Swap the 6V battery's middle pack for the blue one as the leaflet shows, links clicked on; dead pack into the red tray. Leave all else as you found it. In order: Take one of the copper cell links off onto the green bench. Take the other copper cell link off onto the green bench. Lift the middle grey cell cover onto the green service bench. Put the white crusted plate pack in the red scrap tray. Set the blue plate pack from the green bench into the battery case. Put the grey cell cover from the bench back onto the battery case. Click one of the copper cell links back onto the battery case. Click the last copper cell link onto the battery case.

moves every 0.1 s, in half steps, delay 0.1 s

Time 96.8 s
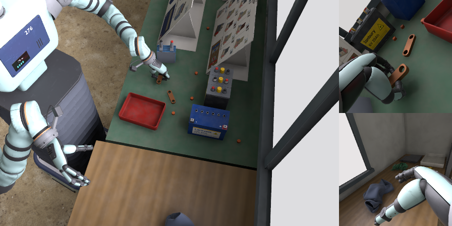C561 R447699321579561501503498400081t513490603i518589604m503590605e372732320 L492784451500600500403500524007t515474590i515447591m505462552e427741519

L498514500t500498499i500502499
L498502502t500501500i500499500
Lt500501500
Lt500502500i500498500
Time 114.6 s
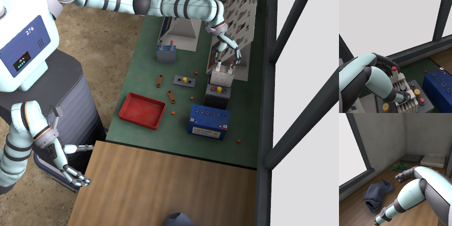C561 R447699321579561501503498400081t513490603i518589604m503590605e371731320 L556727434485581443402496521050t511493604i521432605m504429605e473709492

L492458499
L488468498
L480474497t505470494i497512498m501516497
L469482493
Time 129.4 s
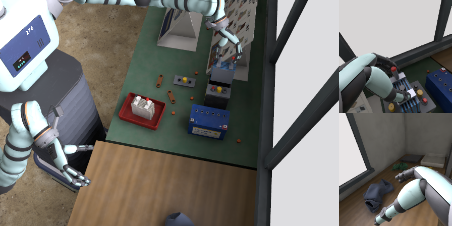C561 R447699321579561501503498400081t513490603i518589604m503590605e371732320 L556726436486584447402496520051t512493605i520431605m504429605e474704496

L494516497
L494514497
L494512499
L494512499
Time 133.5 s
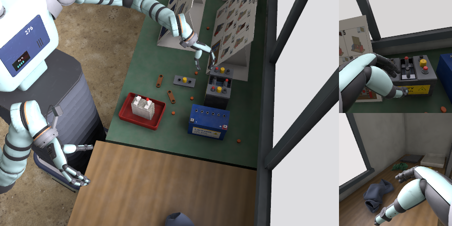C561 R447699321579561501503498400081t513490603i518589604m503590605e371732320 L534748444516584448405498468031t513483605i520440605m505438605e455722514

L427542529500434498500t500499500i500501500m500502500
L439554525502438498500t500501500
L455564517502448498500
L470562510502460500500
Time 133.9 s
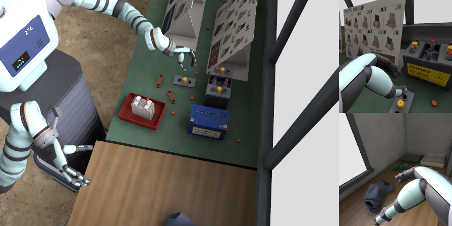C561 R447699321579561501503498400081t513490603i518589604m503590605e372732320 L521759450539583460429499429027t513480604i520441605m505441605e444737510

L483550504502474500500
L492534501502486500500
L496514501502494500500
hold
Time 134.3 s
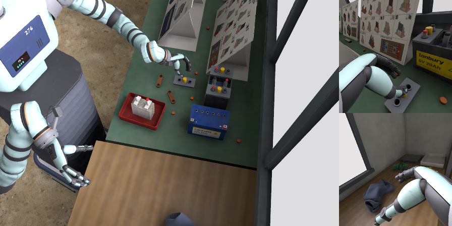C561 R447699321579561501503498400081t513490603i518589604m503590605e372732320 L520767451543584467439500421028t513481604i520441605m505441605e440742505

hold
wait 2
L500498500
L502498500
Le508494503
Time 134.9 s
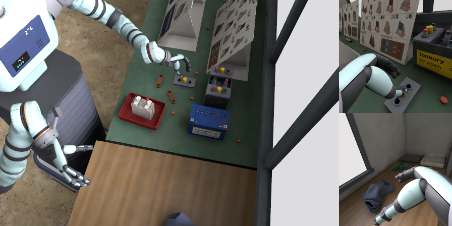C561 R447699321579561501503498400081t513490603i518589604m503590605e372732320 L520767451543584467439500421028t513481604i520441605m505441605e441742504

L498498502
hold
hold
L496512499
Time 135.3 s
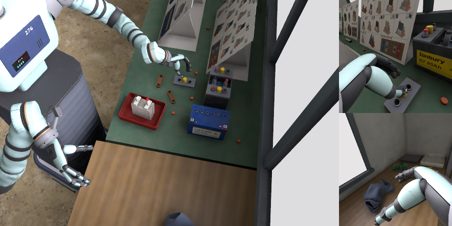C561 R447699321579561501503498400081t513490603i518589604m503590605e372732320 L520767451543584467439500421028t513481604i520441605m505441605e441741505

L496528497500498500500
L496536497
L496540499
L498534502
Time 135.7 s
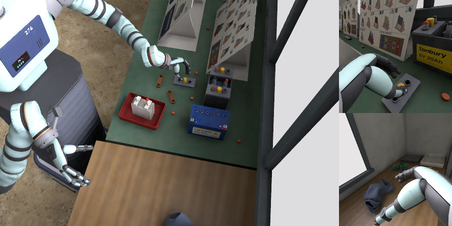C561 R447699321579561501503498400081t513490603i518589604m503590605e372732320 L520775450543584467440500420028t513481604i520441605m505441605e440743504

L498522502
L498510500e504496503
hold
hold
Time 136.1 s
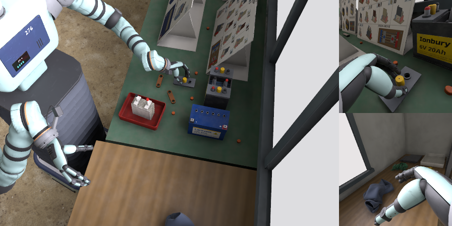C561 R447699321579561501503498400081t513490603i518589604m503590605e372732320 L520779451544584467440500420028t513481604i520441605m505441605e440742504

Lt500498500i500503500m500503500
Lt500496500i500505500m500505500
Lt500496500i500505500m500505500
Lt500496500i500506500m500505500
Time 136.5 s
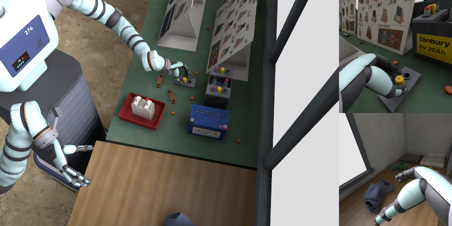C561 R447699321579561501503498400081t513490603i518589604m503590605e372732320 L520779451544584467440500420021t513478604i520445605m505445605e440742504

Lt500496500i500506500m500505500
Li500506500m500505500
Lt500501500i500503500m500503500
Lt500495499i500503499m500502499
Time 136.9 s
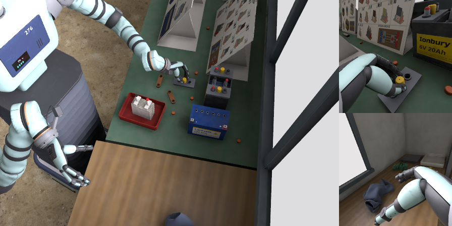C561 R447699321579561501503498400081t513490603i518589604m503590605e372732320 L520779451544584467440500420015t513477605i520450606m505449606e440742504

Lt501489497i499504498m500503498
Lt501485495i499505497m500505497
Lt501490497i499504498m500503498
Lt501492498
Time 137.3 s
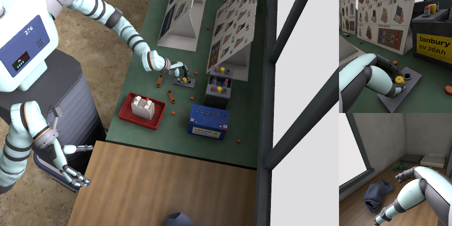C561 R447699321579561501503498400081t513490603i518589604m503590605e372732320 L520779451544584467440500420013t513474604i520450605m506449605e440742504

hold
hold
L498480500
L498462500
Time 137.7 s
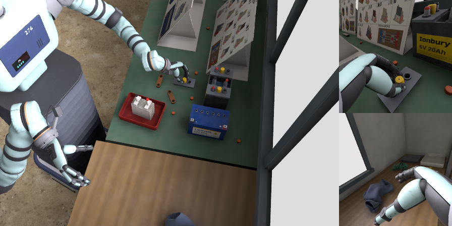C561 R447699321579561501503498400081t513490603i518589604m503590605e372732320 L520778450544584467440500420013t513475604i520450605m506449605e440742504

L500444500
L502428498e515494496
L509410495e524490488
L520394491t501490498m499504499e533490473
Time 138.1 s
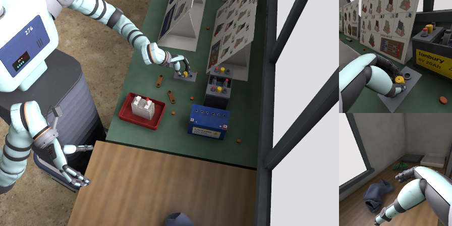C561 R447699321579561501503498400081t513490603i518589604m503590605e372732320 L521763450544584467440500420013t513475604i520450605m506449605e442741503

L533390483t501489497i499506498m499505498e547484459
L544396476t501491497i499505498e557476448
L557416470t501492498i499505499m500504499e563468445
L568438466e562458449
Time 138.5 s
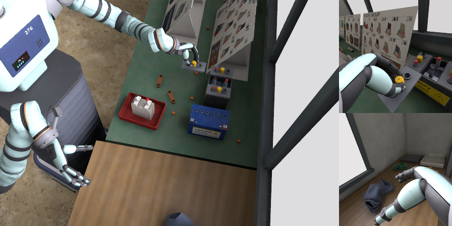C561 R447699321579561501503498400081t513490603i518589604m503590605e372732320 L531741445543584467440500420013t513475604i520450605m505449605e454736493

L578462463t501491497m500504498e560452453
L583484460t501489497i499506498m500505498e553448456
L574506465t501488496m500506497e542456462
L561518471i499507498
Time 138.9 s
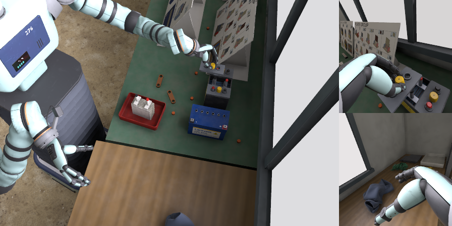C561 R447699321579561501503498400081t513490603i518589604m503590605e372732320 L549738436543584468440500420013t513475604i520450605m505449605e466726482

L541524482i499506498
L522522491m499505498
L507512497
Lt501490497i499505498m500504498
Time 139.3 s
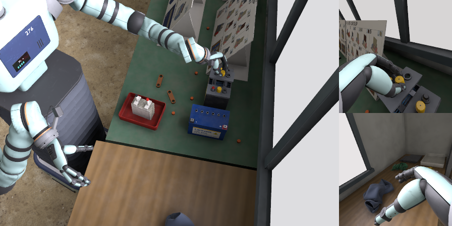C561 R447699321579561501503498400081t513490603i518589604m503590605e372732320 L555743433543584467440500420013t513474604i520450605m505449605e468723478

Lt501493498i499504498m500503499
L498498502
L498500502
L496512501500496500500
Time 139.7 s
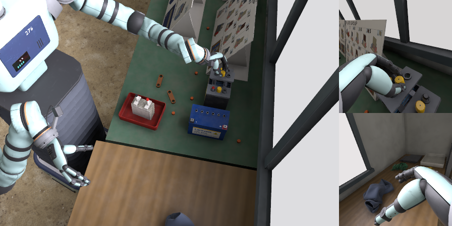C561 R447699321579561501503498400081t513490603i518589604m503590605e372732320 L555743433544584467440500420013t513475604i520450605m505448605e468723479

L495524503500490500500
L496530501
L496528499
L498524502
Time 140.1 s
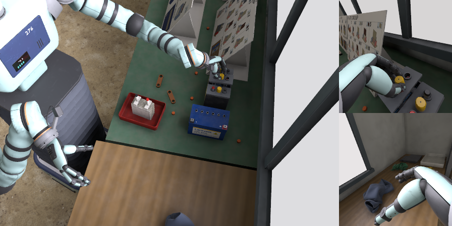C561 R447699321579561501503498400081t513490603i518589604m503590605e372732320 L555750433545584469443500418013t513475604i520450605m505448605e467725477

L498520502
L498516502
L498512502
hold
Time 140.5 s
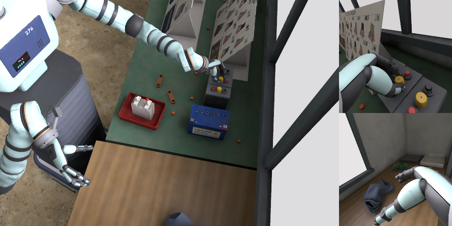C561 R447699321579561501503498400081t513490603i518589604m503590605e372732320 L555754434545584469443500418013t513475604i520450605m505449605e466726477

L496500501t501491498m500504499
Lt501490498i499505499
Lt501488497i499506499m500505498
Lt500491498i499505499m500504499
Lt500497499i500502499m500501499
Lt500501500i500499499m500499500
Lt500502500i500498500m500498500
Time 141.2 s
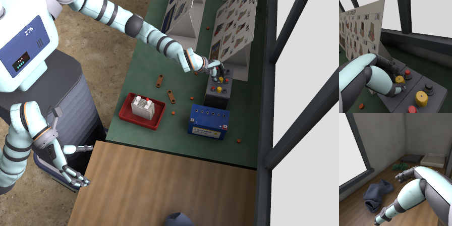C561 R447699321579561501503498400081t513490603i518589604m503590605e372732320 L555754434545584469443500418015t513476604i520449605m506448604e466726477

Lt500502500i500498500
Lt500502500i500498500m500497501
Lt500505500i500493500m500492501
Lt500508500i500490500m499486501
Lt500506500m499485501
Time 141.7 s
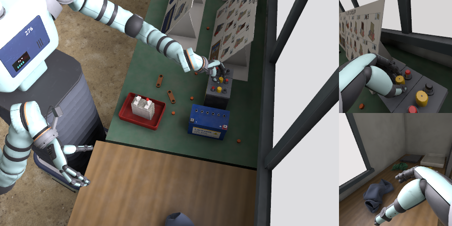C561 R447699321579561501503498400081t513490603i518589604m503590605e372732320 L555754434545584469443500418023t513480604i520444605m506445604e466726477

L500500502i500495500m499486501
Lm499488500
Lm499489500
L503498509m499490501
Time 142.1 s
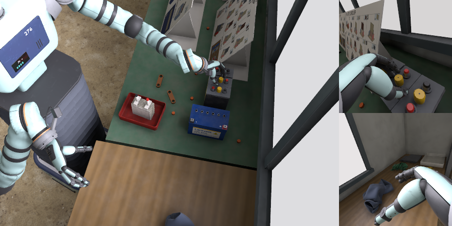C561 R446699320579561502503498400081t513490603i518589604m503590605e372732320 L554754432545584470443501418035t513484604i520437605m505437604e466726477

L503486509
L501470508t500497500i500502500m500496501e507488505
L493456509500504502500t500496500i500504500m500502501e508488513
L480454509503512505500m501504500
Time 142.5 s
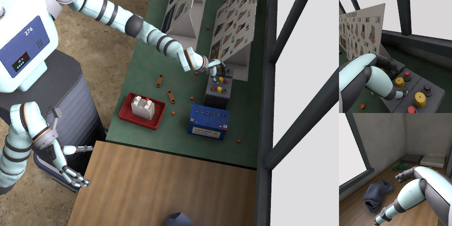C561 R447699321579561502503498400081t513490603i518589604m503590605e372732320 L555750434545584470443500418036t513483604i520438605m505432605e467725479

L460470512505518507500i500502500m500505500
L441490515507524509500t500501500i500499500m500502500
L426514521512536514500t500495499i500503499m500503499
L415532525518548517500t499500500i500501500m500502500e465516580
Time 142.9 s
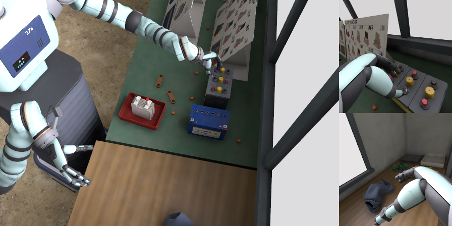C561 R447699321579561502503498400081t513490603i518589604m503590605e372732320 L544746436534588467430501428030t513481604i520440605m505437605e462729489

L411544527522554517500t500497500i500502500m500502500e464504588
L409548524524558516500t501490498i499505499m500505499
L410548523526560514500t500501500i500499500m500501500
L410550523526560512500
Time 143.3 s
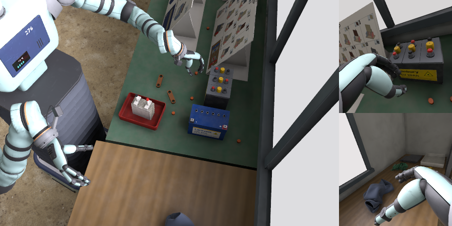C561 R447699321579561501503498400081t513490603i518589604m503590605e372732320 L524756442512596474407501463019t514475603i519444604m505442604e454729508

L408552522527560508500
L406552522528558504500
L412546521522546501500
L422538518516534500500
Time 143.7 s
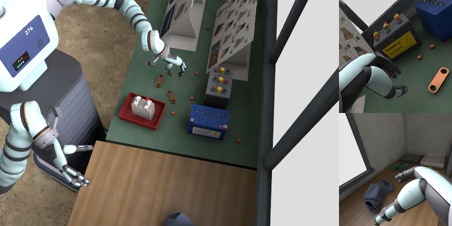C561 R447699321579561502503498400081t513490603i518589604m503590605e372732320 L504768448501600492400501506027t513480604i520441605m505440605e446726521

L441528515512524502500
L460516510506514501500e489488521
L477506505502506500500e496492512
Le500498502
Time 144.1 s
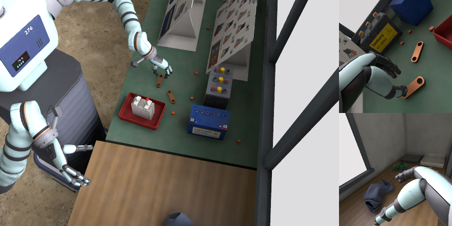C561 R447699321579561501503498400081t513490603i518589604m503590605e372732320 L493774451501600500402501521027t513480604i520441605m505440605e442724526

hold
hold
L496510499500504500500
L494524499
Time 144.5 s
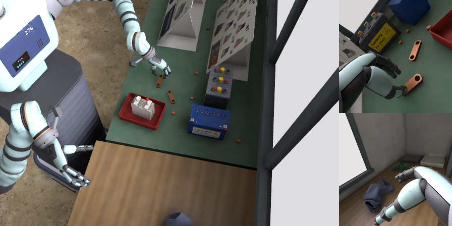C561 R447699321579561501503498400081t513490603i518589604m503590605e372732320 L493774451500600500402500522027t513480604i520441605m505440605e442725526

L496530499500502500500
L498532500
L498528500
L496520499
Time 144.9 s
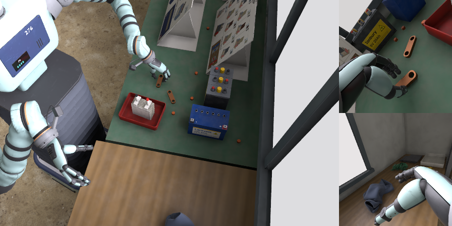C561 R447699321579561501503498400081t513490603i518589604m503590605e372732320 L492781451500600500403500523027t513480604i520441605m505440605e440727525

L498510500
hold
Lt500497500i500504500m500504500
hold
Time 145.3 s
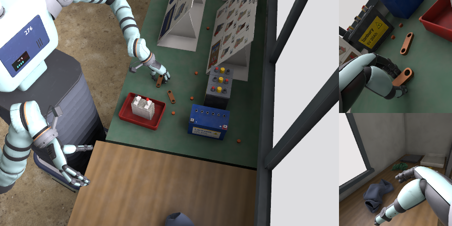C561 R446699321579561501503498400081t513490603i518589604m503590605e372732320 L492783451500600500403500523027t513480604i520441605m505440605e440728525

Lm500504500
Lt500496500i500504500m500504500
hold
hold
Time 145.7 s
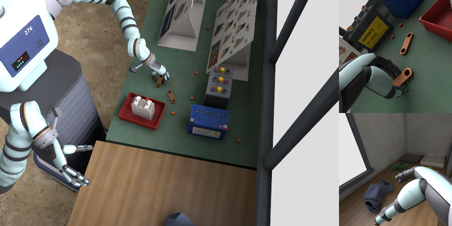C561 R446699321579561501503498400081t513490603i518589604m503590605e372732320 L492783451500600500403500523022t512480604i520445605m505445605e440728525

Lt501496499
Lt502484496i499507498m500507498
Lt503474491i498512496m499511495
hold
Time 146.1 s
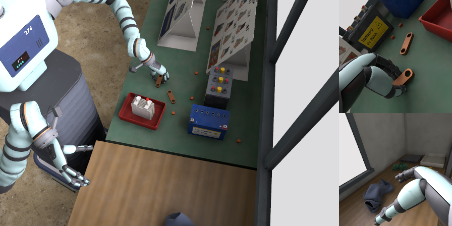C561 R447699321579561501503498400081t513490603i518589604m503590605e372732320 L492783451500600500403500523016t513476604i520447605m505448605e440728524

Lt502479493
Lt502482494i499510497m500509496
Lt501484495i499508498m500508497
Lt501486496i499507498m500507498
